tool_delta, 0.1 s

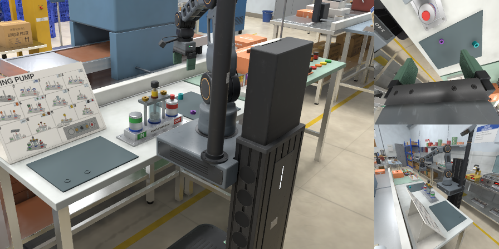R 4 478 1629, 1 100 0, -55 1 84, 94. Base. Camera 730, 2 43 90, 100 -4 0

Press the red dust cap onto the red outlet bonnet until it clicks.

done
